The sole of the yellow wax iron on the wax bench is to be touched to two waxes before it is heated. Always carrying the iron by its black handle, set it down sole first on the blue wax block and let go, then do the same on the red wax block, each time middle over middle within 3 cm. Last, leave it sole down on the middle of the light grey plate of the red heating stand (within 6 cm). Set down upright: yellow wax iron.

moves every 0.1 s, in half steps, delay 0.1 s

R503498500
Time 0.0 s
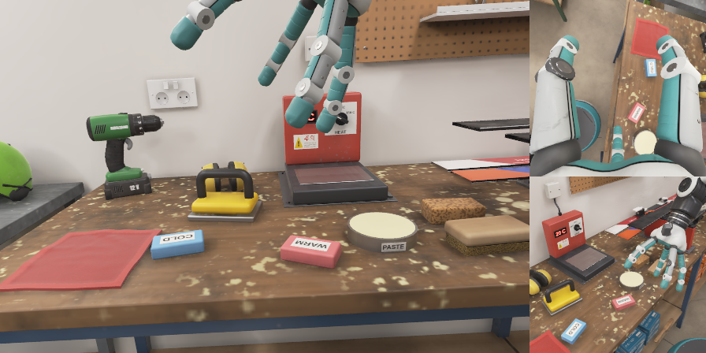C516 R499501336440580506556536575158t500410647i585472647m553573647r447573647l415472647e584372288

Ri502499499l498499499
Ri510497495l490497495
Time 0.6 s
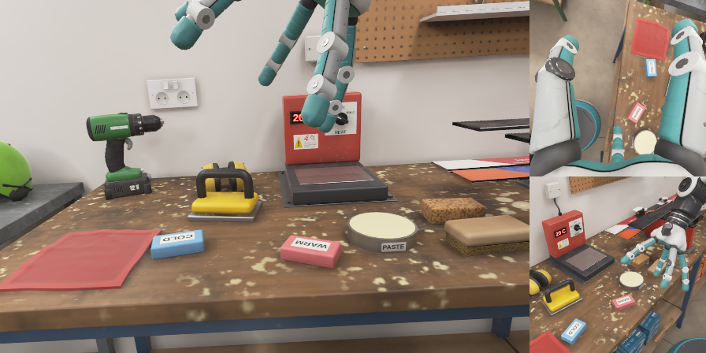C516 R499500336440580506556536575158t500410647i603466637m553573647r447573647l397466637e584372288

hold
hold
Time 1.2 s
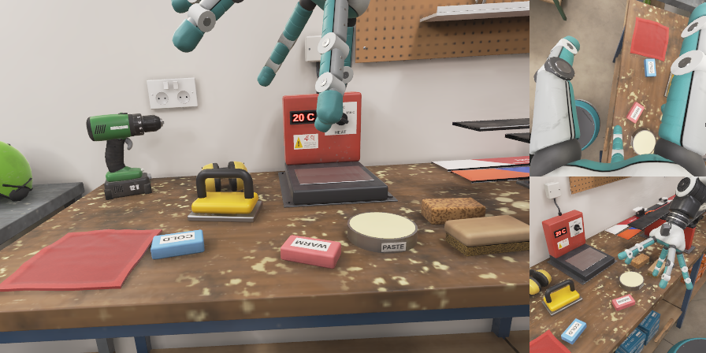C516 R499501337441581506555535575158t500412647i613463629m551571647r449571647l387463629e583372289

R488508572509492492500t500510500m494492500r506492500
R484512592512488489500t500509500m494492500r506492500
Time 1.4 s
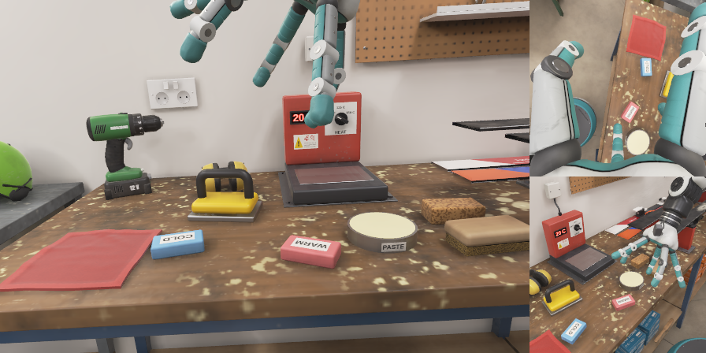C516 R497501344443582507555532578146t500419647i613463629m548565647r452565647l387463629e581373291

R484516605516488487500t500507500m494491500r506491500
R483518609517486486500t500505500m494491500r506491500
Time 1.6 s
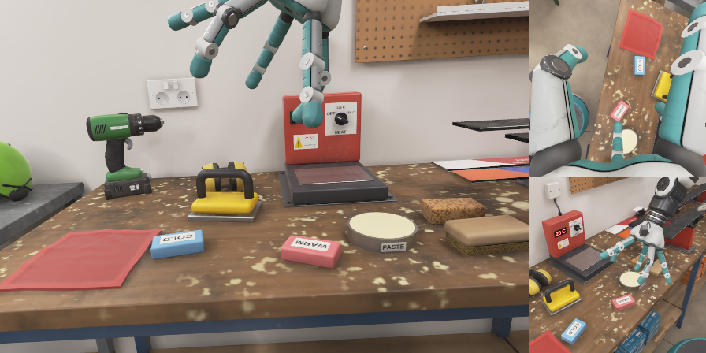C516 R495503354446584508552526582134t500425647i613463629m544561647r456561647l387463629e577375297

R483520609517486486500t500505500m494491500r506491500
R484522608519486487500t500506500m494491500r507491500
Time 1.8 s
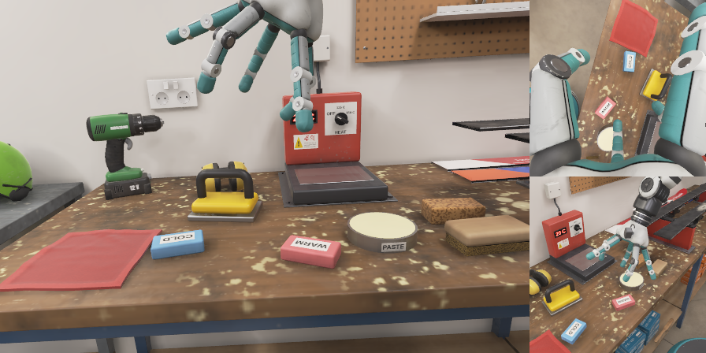C516 R493506366450586510548518586123t500428647i613463629m540555647r460555647l387463629e572378304

R484524605520486486500t500507500m493491500r507491500
R482526603522484484500t500508500m493491500r507491500
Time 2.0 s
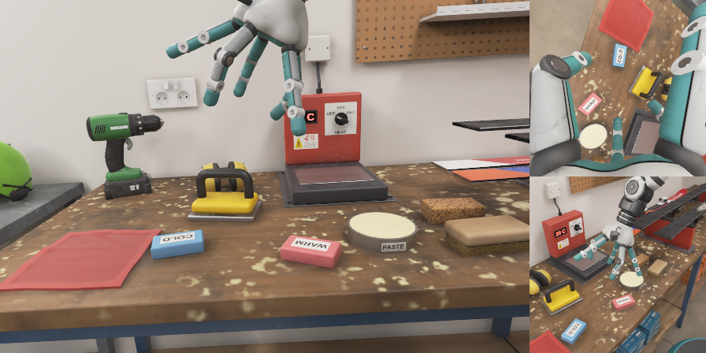C516 R491509378454588514544509589112t500432647i613463629m537550647r464550647l387463629e568382311

R482532603522484484500t500508500m493491500r507491500
R482538601520484483500t500508500m493491500r507491500
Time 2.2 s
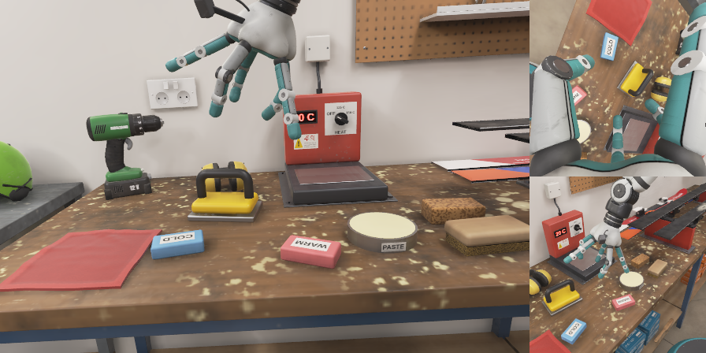C516 R489512389458589518539500592099t500437647i613463629m532544647r468544647l387463629e564387317

R482542598521484481500t500508500m493491500r507491500
R480548594523484483500t500509500m497495500r503495500
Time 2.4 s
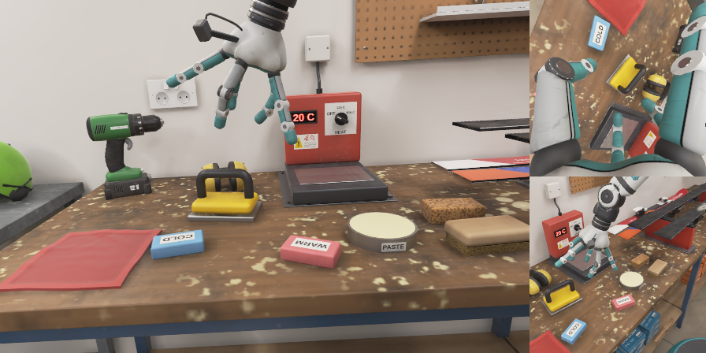C516 R487516401463590522533491594087t500442647i613463629m529539647r472539647l387463629e560393323

R478556587523484483500t500510500m497495500r503495500
R478560571519486484500t500510500m497496500r502496500
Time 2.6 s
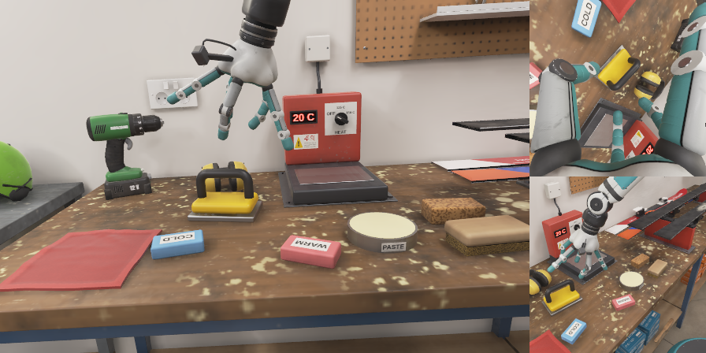C516 R485522411468591527526481595078t500447647i613463629m526536647r474536647l387463629e556401329

R478556553516488487500t500511500
R487542531511492491500t500506500
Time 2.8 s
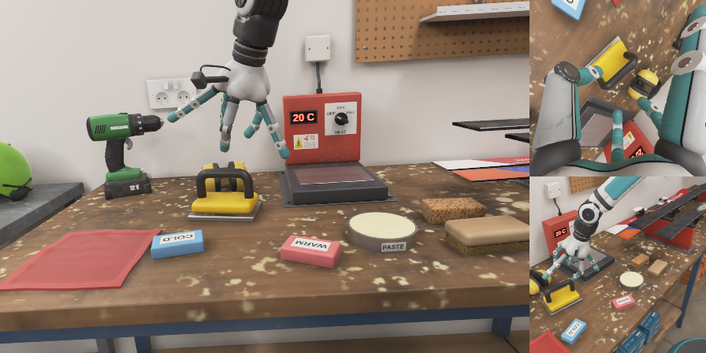C516 R482529419472591531520474595070t500454647i613463629m524533647r475533647l387463629e552409334

R493526515t500502499m499498499r502498499
R497512503t500502500m500500499r501500500
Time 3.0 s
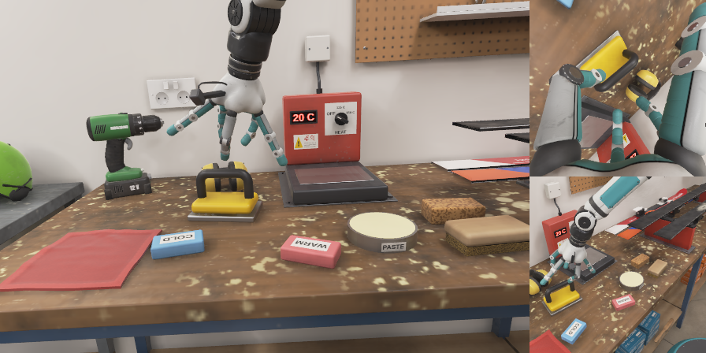C516 R481533422474591533516471594065t500458647i613463629m523532647r476532647l387463629e549415336

hold
R501498498
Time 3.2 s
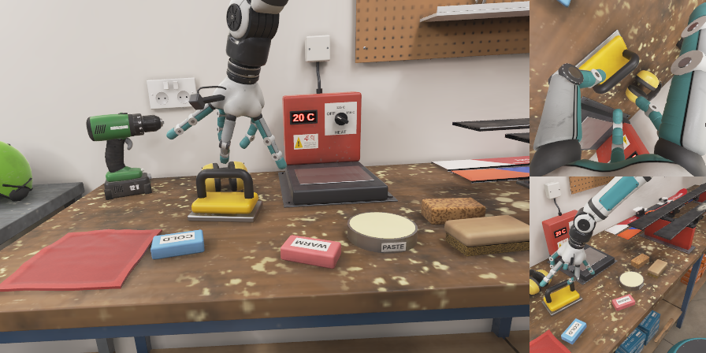C516 R480534422474591533516470594064t500459647i613463629m523532646r477532647l387463629e548416337

hold
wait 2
R504496498
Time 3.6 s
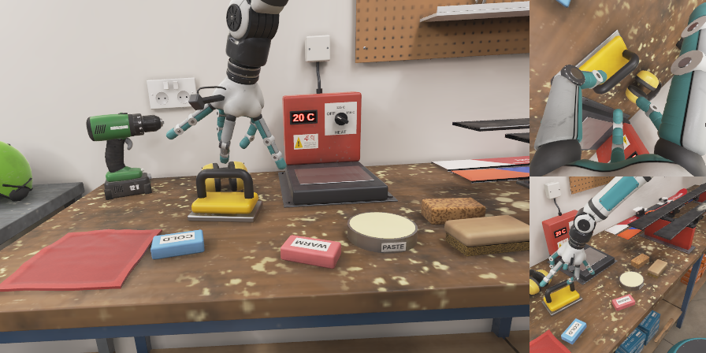C516 R480534422473591533517470594064t500460647i613463629m524532646r477532647l387463629e548416337

R504494498
hold
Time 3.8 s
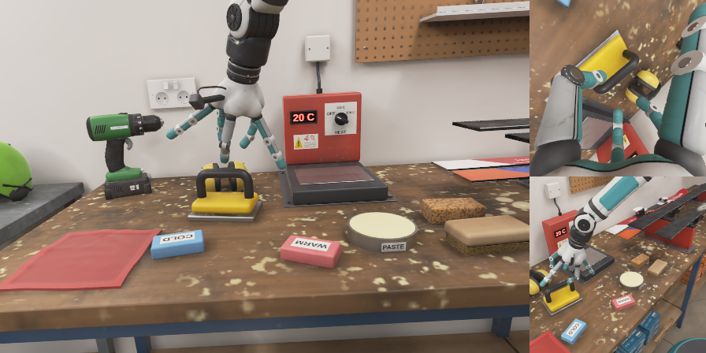C516 R480534422473590533517470594064t500460647i613463629m524532646r477532647l387463629e548416337

hold
hold
R499504502
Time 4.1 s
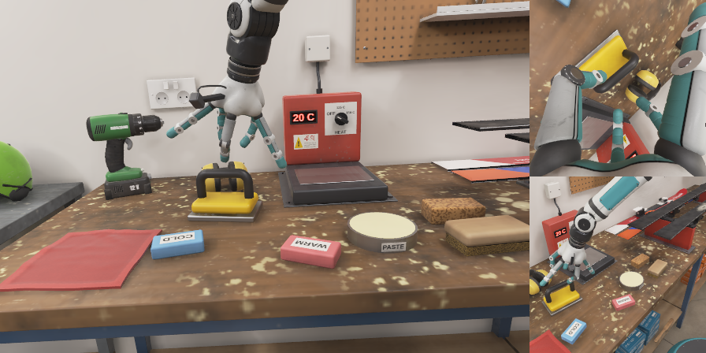C516 R480534422473590533517470594064t500460647i613463629m524532646r477532647l387463629e548416337

R496510505t500503500r501498500
R493524508t500506500m498497501r503495500
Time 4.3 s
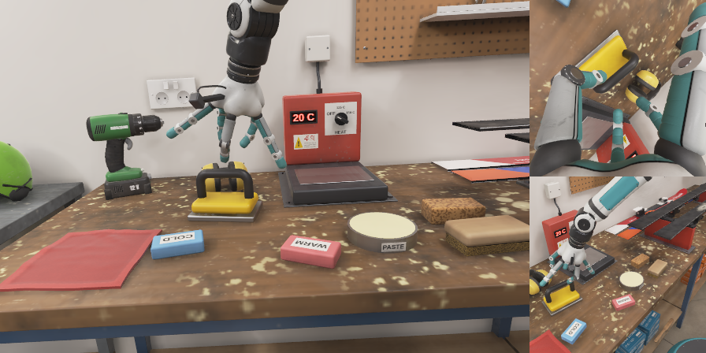C516 R480534422473590533517470594064t500460647i613463629m524532646r477532647l387463629e548417337

R490536512t500506500
R487548518t500505500m497497501r503495500
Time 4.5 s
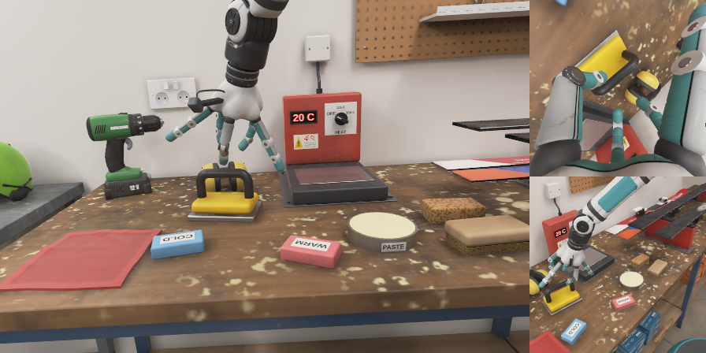C516 R479537423473591533517470594060t500463647i613463629m523532646r478531647l387463629e547419338

R485554521m497496500
R487552518t500504499m498497499r502497499
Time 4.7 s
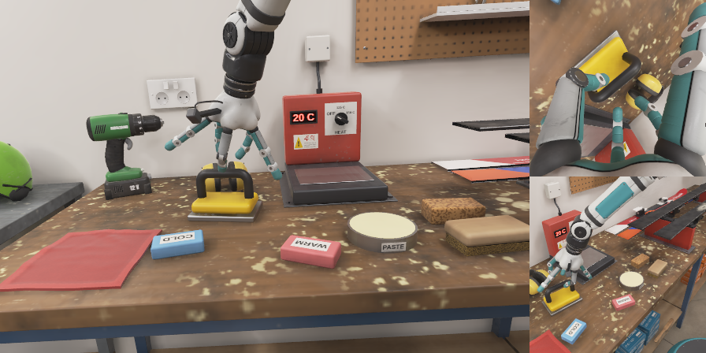C516 R477542425474591533517470594054t500467647i613463629m522530647r480528647l387463629e546424340

R490542515t500509496i498501502m495493497r505494497l502501502
R494526510t500503500i500501500m498497500r502497500l500501500
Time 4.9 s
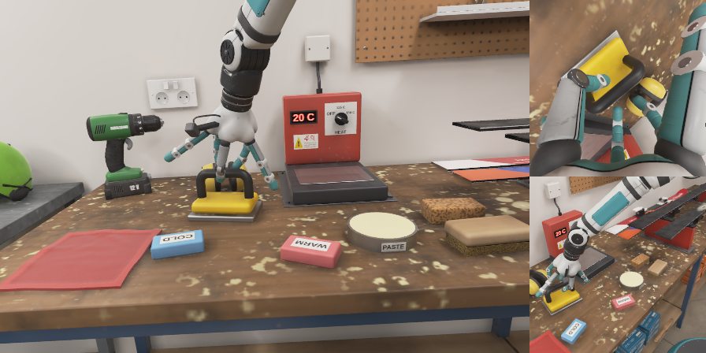C516 R476548427474591533517471594050t500468647i613463629m520528647r481526647l387463629e544431342

R498514506t500501501i500500499m498497501r502498501l500500499
R500504503t500498501i501499499m500501500r500501500l499499499
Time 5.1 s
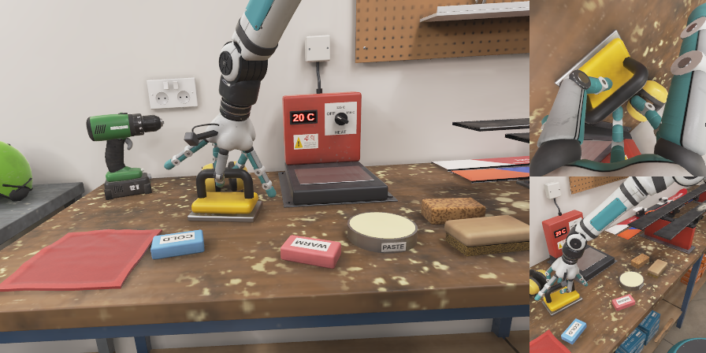C516 R475552428474591533517471594041t500474645i612464630m518524645r483523645l388464630e543435343

Rt500511495i498500502m494492496r506492496l502500502
Rt500500501i501500500m499498500r500499500l499500500
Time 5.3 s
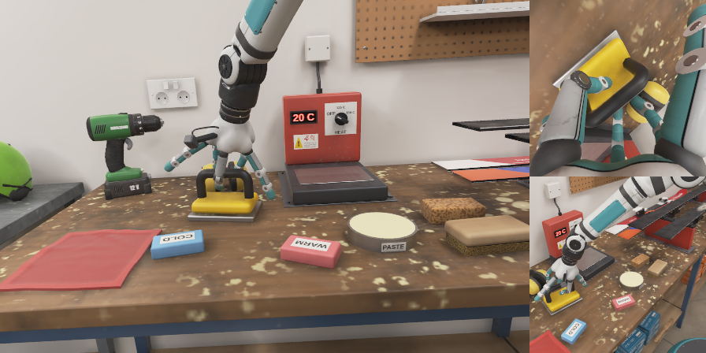C516 R474552429473591533517470594042t500472646i612464629m518524647r483523647l388464629e543436343

Rt500498501r499501501
R501500498t500496503i501500499m502503502r498503502l499500499
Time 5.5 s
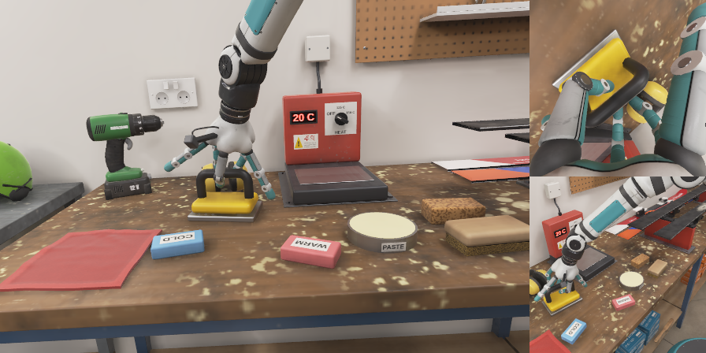C516 R474552429473591533517470594031t500478644i612463630m515520645r486519644l388463630e543436343

R501502498t500503501m499499501r501498501
R501504498m497497500
